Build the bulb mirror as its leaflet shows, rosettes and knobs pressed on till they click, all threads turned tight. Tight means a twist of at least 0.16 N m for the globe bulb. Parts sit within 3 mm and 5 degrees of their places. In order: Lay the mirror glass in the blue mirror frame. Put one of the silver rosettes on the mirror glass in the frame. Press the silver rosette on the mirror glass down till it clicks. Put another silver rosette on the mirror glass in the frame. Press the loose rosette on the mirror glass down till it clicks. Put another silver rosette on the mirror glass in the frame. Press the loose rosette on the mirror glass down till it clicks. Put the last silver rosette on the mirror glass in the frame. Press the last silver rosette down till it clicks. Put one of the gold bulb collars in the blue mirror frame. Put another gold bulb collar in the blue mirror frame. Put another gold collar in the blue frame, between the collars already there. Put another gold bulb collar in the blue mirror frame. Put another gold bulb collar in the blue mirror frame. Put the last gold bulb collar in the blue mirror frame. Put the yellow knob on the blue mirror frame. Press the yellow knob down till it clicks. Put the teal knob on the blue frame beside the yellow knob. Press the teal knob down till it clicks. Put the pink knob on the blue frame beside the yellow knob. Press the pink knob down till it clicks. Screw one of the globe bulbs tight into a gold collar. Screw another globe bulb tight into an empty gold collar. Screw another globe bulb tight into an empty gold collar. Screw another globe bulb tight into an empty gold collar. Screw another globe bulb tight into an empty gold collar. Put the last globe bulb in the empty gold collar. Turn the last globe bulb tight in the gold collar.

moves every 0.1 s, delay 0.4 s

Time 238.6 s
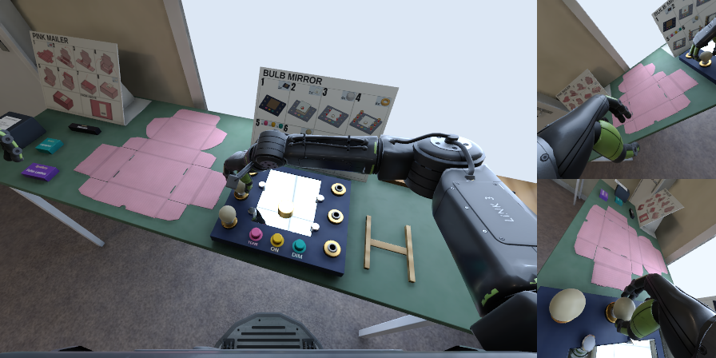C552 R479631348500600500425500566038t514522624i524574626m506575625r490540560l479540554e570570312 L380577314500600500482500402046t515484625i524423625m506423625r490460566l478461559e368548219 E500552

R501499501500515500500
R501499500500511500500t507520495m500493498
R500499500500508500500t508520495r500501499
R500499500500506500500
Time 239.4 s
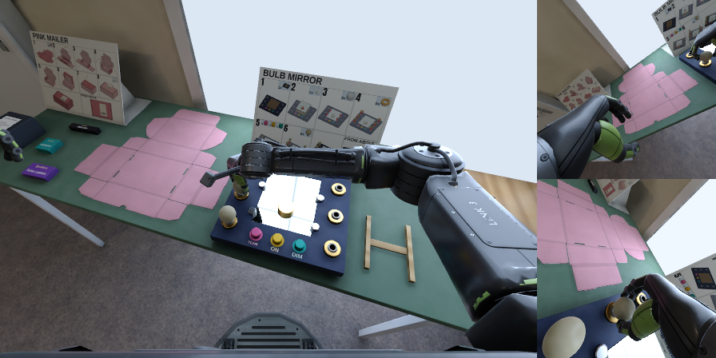C552 R479631348500600500457500590037t511522624i525573625m506574625r490542556l478542551e566574312 L380577314500600500481500402046t515484625i524423625m506423625r490460566l478461559e368548219 E500552

hold
Rt511520495i498490498
R500499499
hold
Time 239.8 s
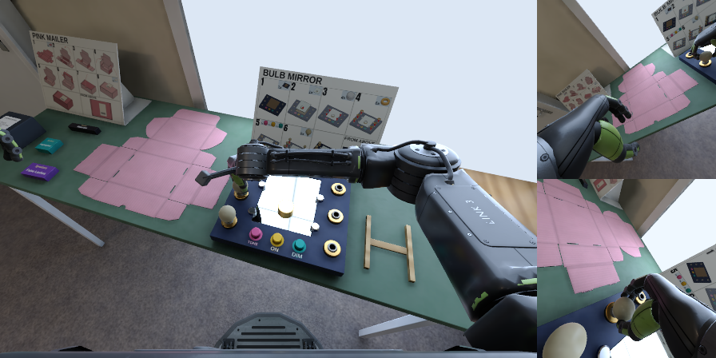C552 R479631349500600500463500593037t511522624i525573625m506574625r490543556l478542551e564573312 L380576314500600500482500402046t515484625i524423625m506423625r490460566l478461559e368548219 E500552

Rt508515497i498492499m499495499
Rt503505500i499497500m500498500
R500498499t500499500i500501500m500501500
Rt500497500i500503500m500503500
R500497499t500496500i500505500m500506500
R500490499t502493500i500506500m500506500r500500503l501498502
R502482498t503493500i499504500m500503500r500499504l501497503
R511471498500501500500t502496500m500501500r500498507l500499504
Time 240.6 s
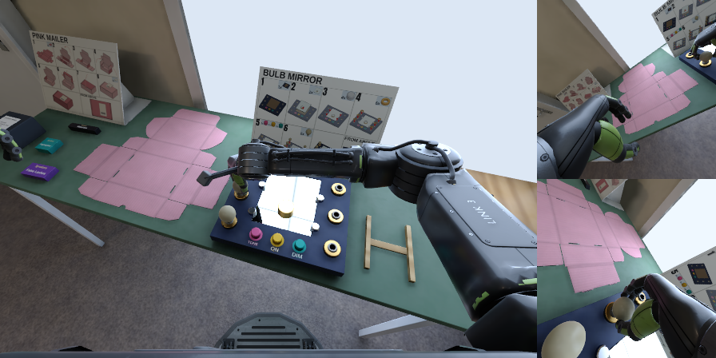C552 R479631349500600500461499592039t512520624i525574626m506574625r490543556l478542551e565573312 L380576314500600500481500402046t515484625i524423625m506423625r490460566l478461559e368548219 E500552

R523464498500502500500t501499500r500499504l500499503
R538473496500503500500r500501504
R551486494500504500500r500500502l500500502
R559493493500505500500t500501500r500500502
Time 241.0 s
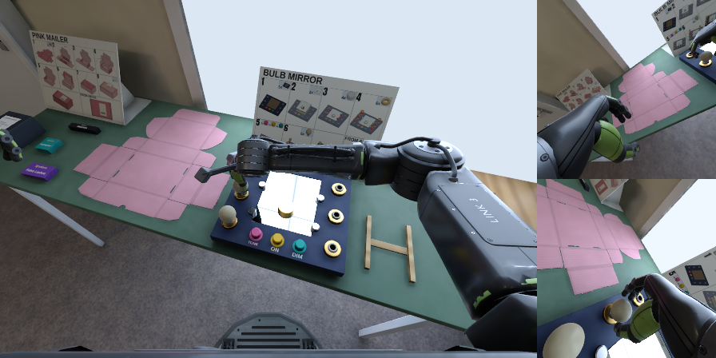C552 R479627348500600500461500592051t514514624i524580626m506580625r490542558l479540553e565571312 L380576314500600500482500402046t515484625i524423625m506423625r490460566l478461559e369548219 E500552

R562495493499505500500l501500502e553495478
R563496492499505500500r500499501l501500502e552490474
R563496493500505500500r500499501
R563496493499505500500r500499501l500500502
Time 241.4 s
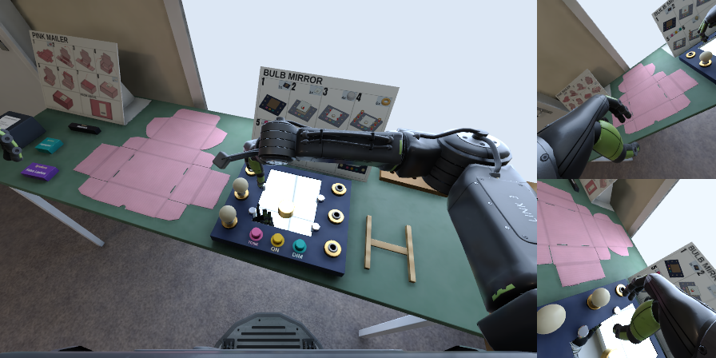C552 R494616347500600501465499594053t515513624i524580626m506580625r490542564l478539556e580567310 L380576314500600500481500402046t515484625i524423625m506423625r490460566l478461559e369548219 E500552

R563495493499505500500
R563495493500505499500
R563496493500505499500
R563496494500506500500e531488454
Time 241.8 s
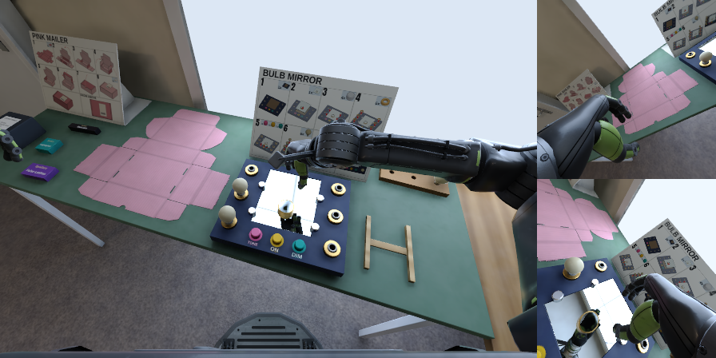C552 R521614345499600501473499596052t515513624i524580626m506580625r490540565l479539558e603564299 L380576314500600500481500402046t515484625i524423625m506423625r490460566l478461559e368548219 E500552

R563495497500506500500e526487455
R562495504499505500500e520489460
R561496512499505500500e513492470
R557496524500506500500e506495485
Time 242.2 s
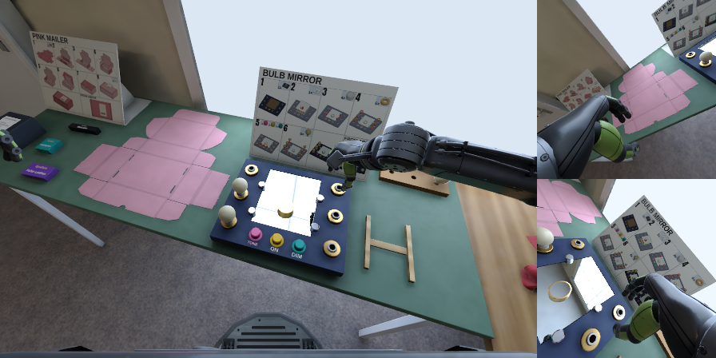C552 R548613342500600500480500598052t515513624i524580626m506580625r490540566l479539560e621561280 L380576314500600500482500402046t515484625i524423625m506423625r490460566l478461559e368548219 E500552

R552496533500506500500e500499500
R545495542500505500500e495500514
R539497548500504499500e490502525
R533497553501504499500e485503533
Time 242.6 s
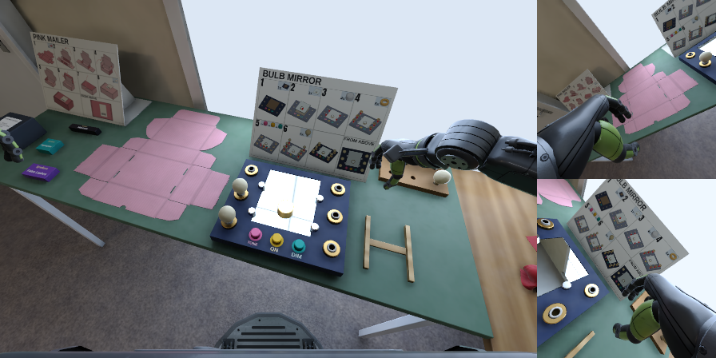C552 R575611345500600500488500599052t515513624i524580626m506580625r490540566l479539560e630556264 L380577314500600500481500402046t515484625i524423625m506423625r490460566l478461559e368548219 E500552

R529496555501504499500e479503541
R526497554501504499500e475502541
R524502549501504500500
R519516538501503499500
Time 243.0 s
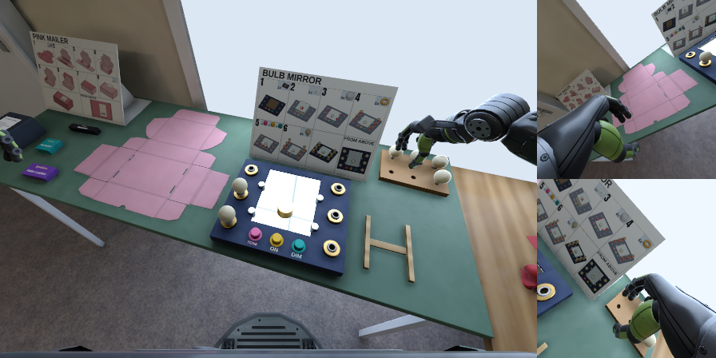C552 R595610362499600499496501600052t515513624i524580626m506580625r490540566l479539560e628556268 L380576314500600500482500402046t515484625i524423625m506423625r490460566l478461559e368548219 E500552

R512531525500502499500
R505538512
R501536503
R500525499
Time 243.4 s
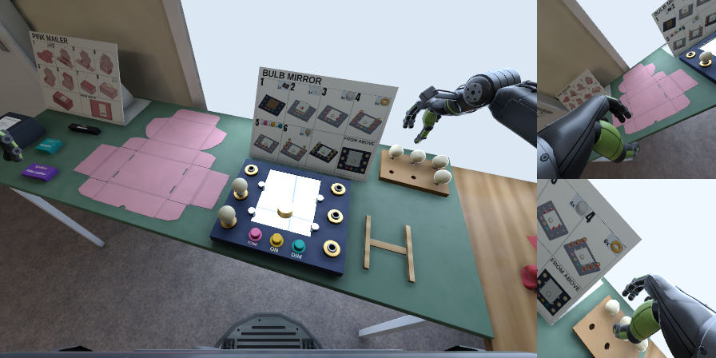C552 R607609385499600500502500600052t515513624i524580626m506580625r490540566l479539560e617557285 L380577314500600500482500402046t515484625i524423625m506423625r490460566l478461559e368548219 E500552

R499513499
hold
hold
hold
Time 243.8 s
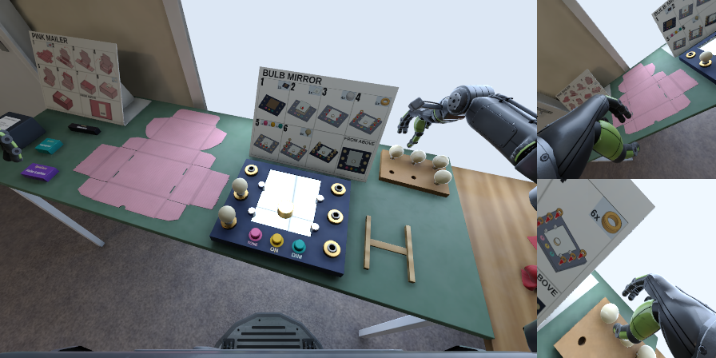C552 R610624392500600499504501600052t515513624i524580626m506580625r490540566l479539560e609564293 L380577314500600500482500402046t515484625i524423625m506423625r490460566l478461559e368548218 E500552

hold
hold
R500506500
R499514501
